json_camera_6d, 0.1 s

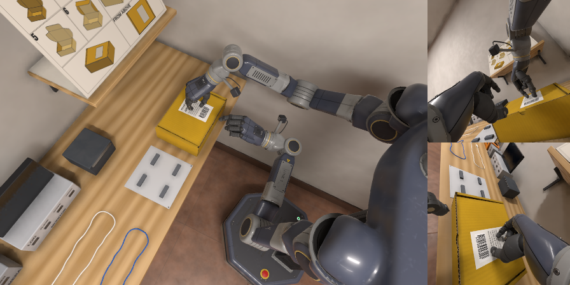R -66 -137 945, -14 40 90, -90 32 -28, 13, tips 15 26 125, 15 66 125, 7 43 74, -10 40 66, -21 39 59. L 41 -66 876, -88 -10 47, 38 45 81, 25, tips 15 -19 124, 15 -75 125, 7 -43 74, -10 -40 66, -21 -39 59. Base. Camera 889, 11 -43 -90
{"right": {"position": [-0.066, -0.137, 0.945], "rotation": [0.402, 0.858, -0.320, -0.905, 0.319, -0.282], "gripper": 0.013, "thumb": [0.015, 0.026, 0.125], "index": [0.015, 0.066, 0.125], "middle": [0.007, 0.043, 0.074], "ring": [-0.010, 0.040, 0.066], "little": [-0.021, 0.039, 0.059]}, "left": {"position": [0.041, -0.066, 0.876], "rotation": [0.294, -0.886, 0.360, 0.375, 0.453, 0.809], "gripper": 0.025, "thumb": [0.015, -0.019, 0.124], "index": [0.015, -0.075, 0.125], "middle": [0.007, -0.043, 0.074], "ring": [-0.010, -0.040, 0.066], "little": [-0.021, -0.039, 0.059]}, "base": [0.000, 0.000, 0.000]}

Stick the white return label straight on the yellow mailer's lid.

{"right": {"position": [-0.065, -0.137, 0.949], "rotation": [0.402, 0.857, -0.322, -0.906, 0.321, -0.275], "gripper": 0.014, "thumb": [0.015, 0.026, 0.125], "index": [0.015, 0.067, 0.126], "middle": [0.006, 0.043, 0.074], "ring": [-0.010, 0.040, 0.067], "little": [-0.021, 0.039, 0.059]}, "left": {"position": [0.041, -0.066, 0.877], "rotation": [0.293, -0.886, 0.359, 0.374, 0.452, 0.810], "gripper": 0.025, "thumb": [0.015, -0.019, 0.124], "index": [0.015, -0.075, 0.125], "middle": [0.007, -0.043, 0.074], "ring": [-0.010, -0.040, 0.066], "little": [-0.022, -0.039, 0.059]}, "base": [0.000, 0.000, 0.000]}
